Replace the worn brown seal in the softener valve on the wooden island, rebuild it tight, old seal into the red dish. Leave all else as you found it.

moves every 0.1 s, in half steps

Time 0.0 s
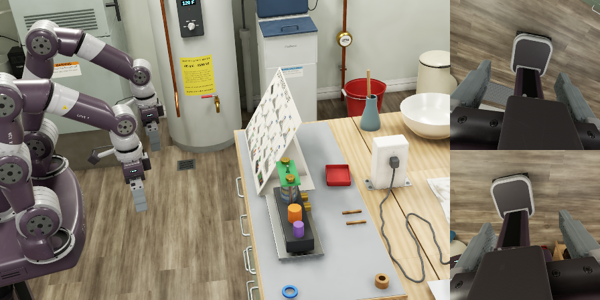C532 R417714537500600499526499404094e361623517 L419717613499600500526500404094e359626609

R497498500 L497498500
R498494501 L497494500
R498480501e500482500 L497480500e500482500
R499464498e500464500 L500464500e500464500
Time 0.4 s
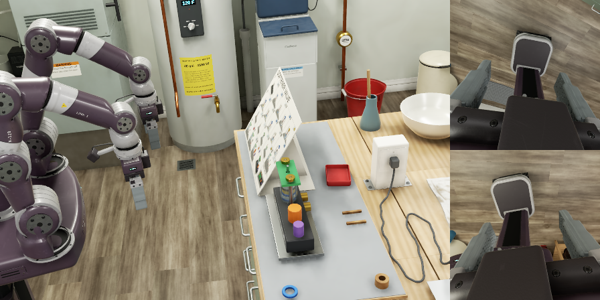C532 R418712537500600499526499404094e361622516 L419715613499600500526500404094e358625609

R499450498e499454498 L500450500e500454500
R497448500e496456498 L497448500e497456500
R497450500e497458500 L497450500e497456500
R497454500e500458500 L497454500e500458500
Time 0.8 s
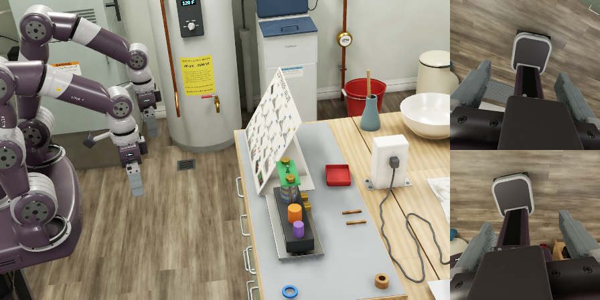C532 R417701537500600499526499404094e360613516 L419704613499600500526500404094e358616609

R498460501e503458500 L499460498e503458500
R498472501e507460502 L500472500e506462501
Le506478501
hold
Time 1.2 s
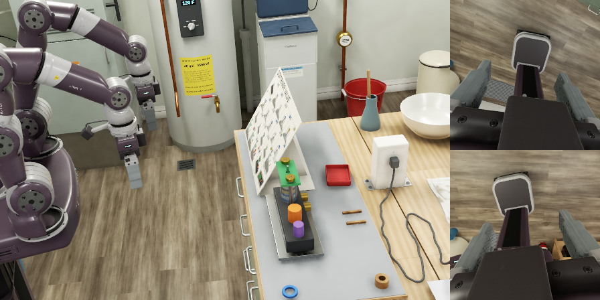C532 R417696537500600499526499404094e361605517 L419700613499600500526500404094e359608609

hold
hold
hold
B501500500
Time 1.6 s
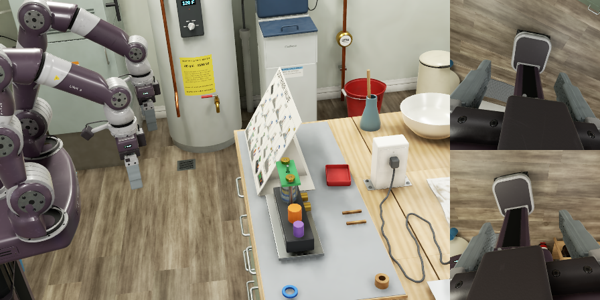C532 R417697537500600499526499404094e361605517 L419700613499600500526500404094e359609609

L497498500 B506502498
B516506495
B526509491
B536512488
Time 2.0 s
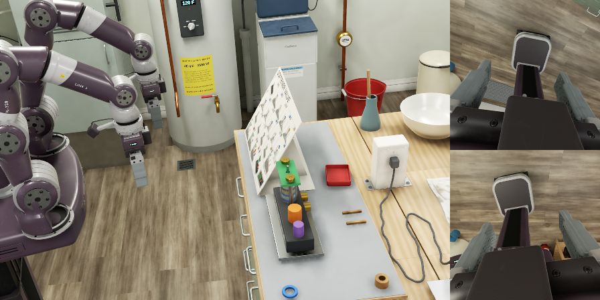C532 R423696539500600500525500403094e366605520 L425699615500600500525500403094e365609612

B544515485
B552518482
B558519480
B563521479
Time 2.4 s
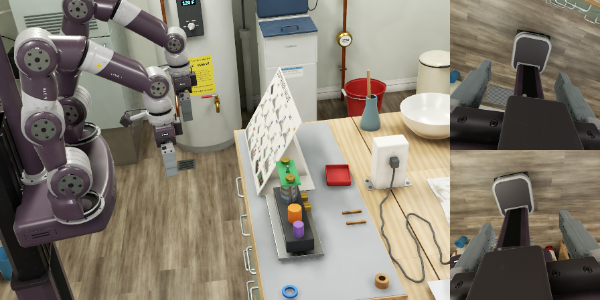C532 R439696547500600499520499402094e382605530 L445700623499600500520500402094e386609623

B565522478
B567522477
B566521477
B565521478
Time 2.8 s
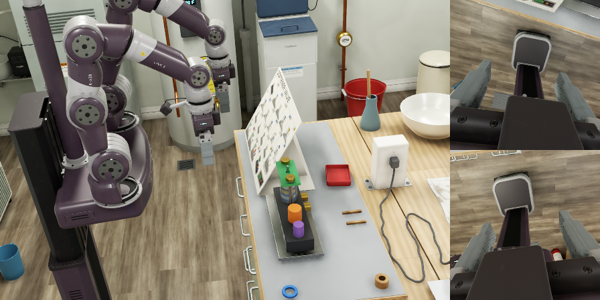C532 R466697557499600499513499401094e405605543 L478700632499600500513500401094e414609635

B561520480
B555519482
B547516484
B540514486
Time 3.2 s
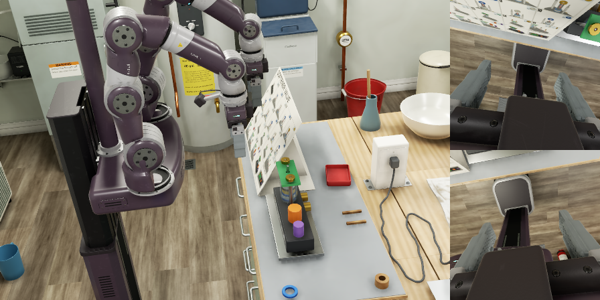C532 R486697564499600499508499400094e424605553 L502700638499600500508500400094e439609644

B531511489
B522508493
B511503496
hold
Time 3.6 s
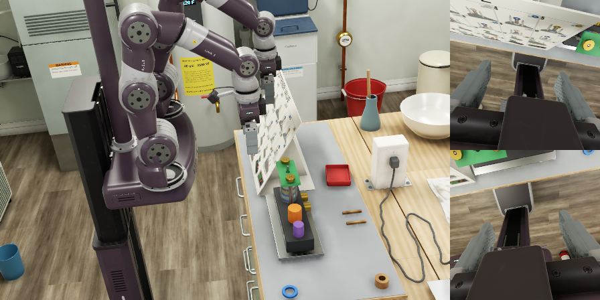C532 R493697565499600499506499400094e432605556 L510700639499600500506500400094e449608647

R494498495
hold
hold
hold
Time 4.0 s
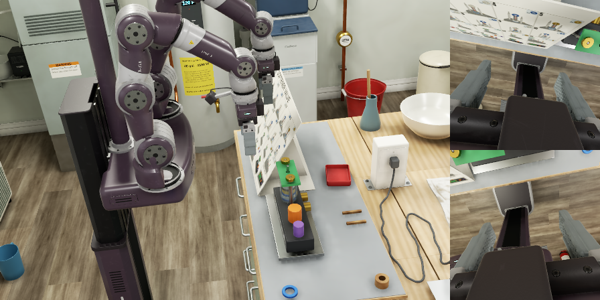C532 R492696564499600499506499400094e433605556 L509699639499600500506500400094e450609647

R509508505500512500491 L505504516
R513518507500530500464 L505506532
R521532511500556500500 L508512559
R532546515500576500482 L515518585
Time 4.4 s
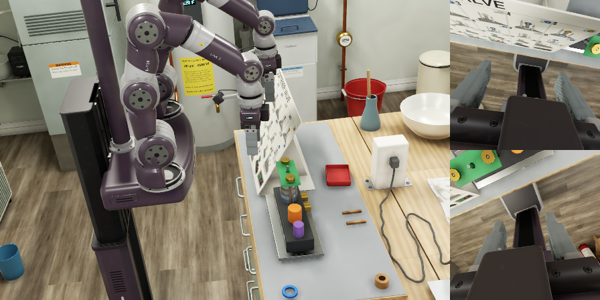C532 R496702566499600499477499403044e438606557 L511702647499600500506500400094e451609649

R542558521500592500500 L519524596
R548562523500598497500 L521524595502500499500
R550564525500600497500 L515516575
R548564526500600497500 L509508547
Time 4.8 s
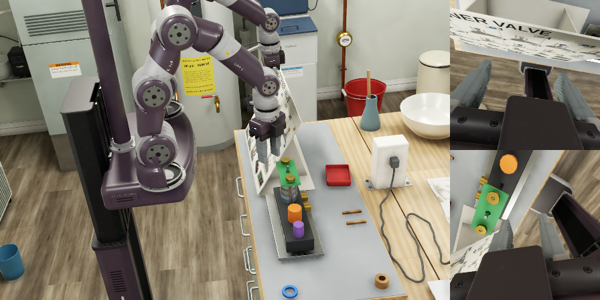C532 R506715571499600499419498441040e455610561 L515706665499600499506499400094e457612656

R546566523500600497500 L500502520
R544564521500598497500
R544560521503596498500
R543558520503590498500 L499498498
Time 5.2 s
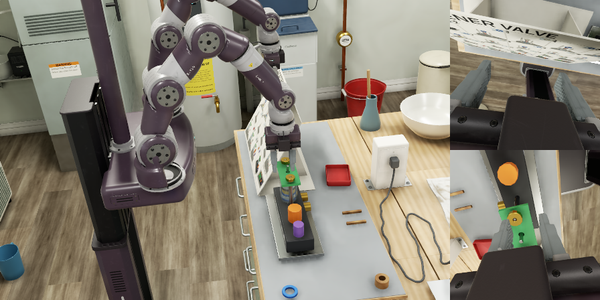C532 R516729576499600500400499508040e471618565 L515706666499600500506500400094e458612656

R531550514500566497500
R517540509500540497500
R508532504500518497500
R500528500e525512506 Le503502500
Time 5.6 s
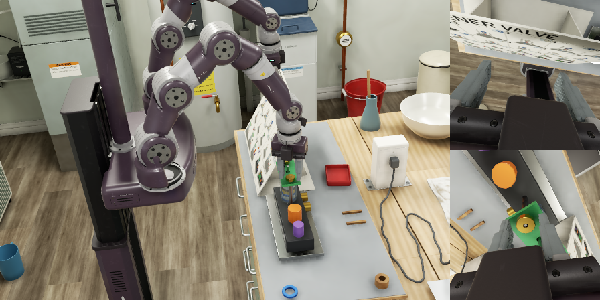C532 R520738577499600500406500533040e479624568 L516706666499600500506500400094e458612656

R499516498
hold
hold
R497498500
hold
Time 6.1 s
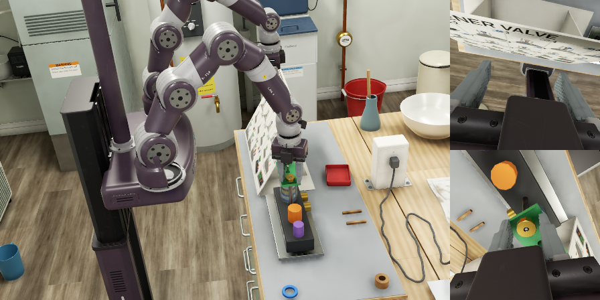C532 R520739577500600500406500533040e481625568 L516707666499600500506500400094e458612656

hold
R496498498 L496498498
R496496498 L496496498
hold
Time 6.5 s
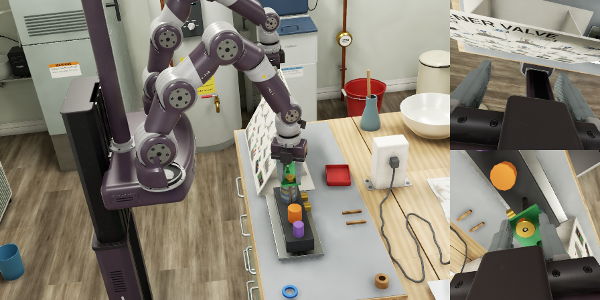C532 R520739577500600500406500533040e480625568 L515706666499600500506500400094e458612656

hold
hold
R497500500500502500482
hold
R497498500500500500500
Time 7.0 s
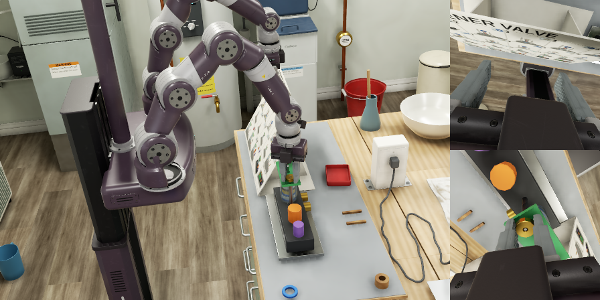C532 R520739577500600500406500534025e480625568 L515706666499600500506500400094e458612656

hold
R497498500500492500496
R497498500500454500500
R497498500500412500500
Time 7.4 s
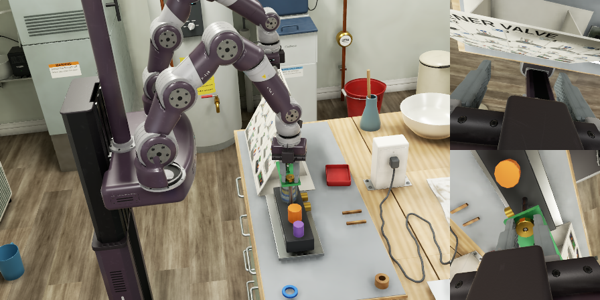C532 R520739577500600500401500512025e480625568 L515706666499600500506500400094e457612656

R497498500500390500500
R497498500500386500500
R497498500500384500500
R497498500499386498500
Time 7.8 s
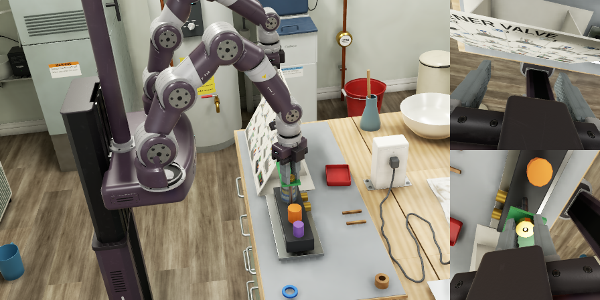C532 R520739577500600500424500435025e480625568 L515706666499600500506500400094e457612656

R497498500499386498500
R496498498500386500500
R496498498500386500500
R496498498500386500500
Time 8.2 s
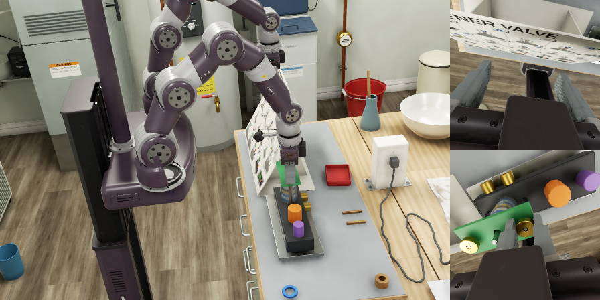C532 R520739577500600500498500400025e480625568 L515706666499600500506500400094e457612656

R496498498500388500500
R496498498499386498500 L496498498
R496498498499386498500
R496498498500386500500
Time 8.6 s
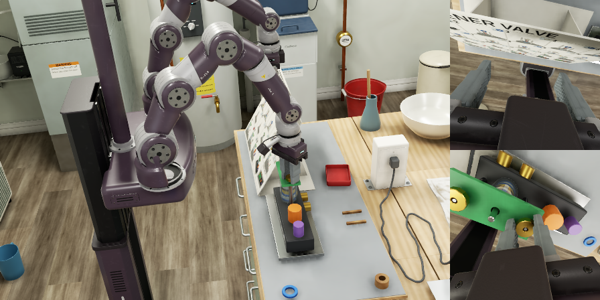C532 R520739578500600500572500431026e480625568 L515706666499600500506500400094e457612656

R496498498500386500500
R496498498499386498500
R498498497499386498500
R498498497499386498500
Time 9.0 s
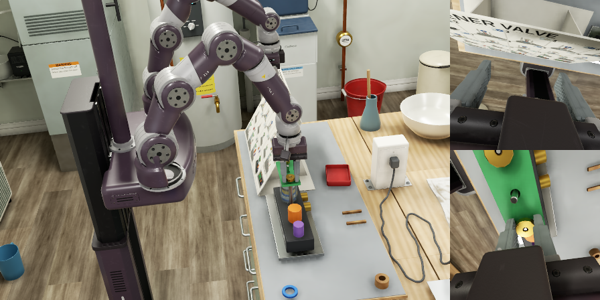C532 R520739578500600500600500496026e480625568 L515706666499600500506500400094e457612656

R498498497499386498500
R498498497499386498500
R498498497499386498500
R498498497500386497500
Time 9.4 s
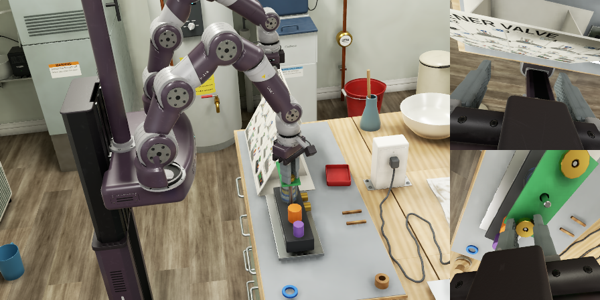C532 R520739578499600500570500571026e480625568 L515706666499600500506500400094e457612656

R498498497500386497500
R498498497499394498500
R499498498500432500500
R499498498500474500500
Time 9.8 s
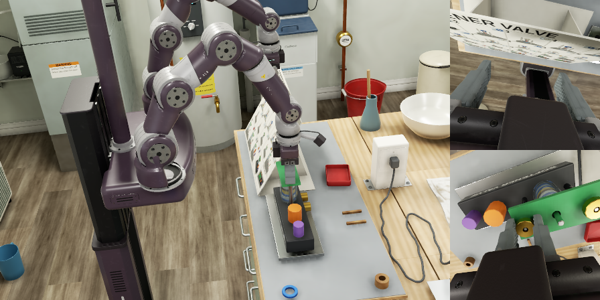C532 R520739577500600500508500600026e480625568 L515706666499600500506500400094e457612656

hold
hold
R499498498500506500510
R499498498500516500509
R499498498500552500500
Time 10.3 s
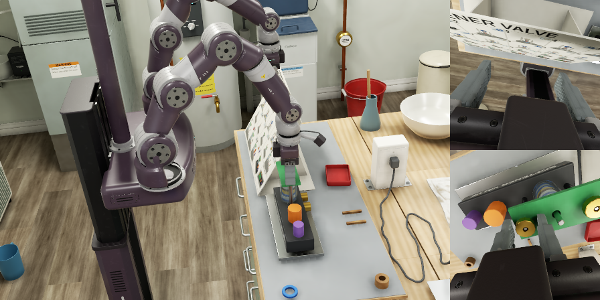C532 R520739577500600500511500599035e480625568 L515706666499600500506500400094e457612656

R497500500500590500500
R497498500500610500500
R497498500500614500500
R497498500500614500500
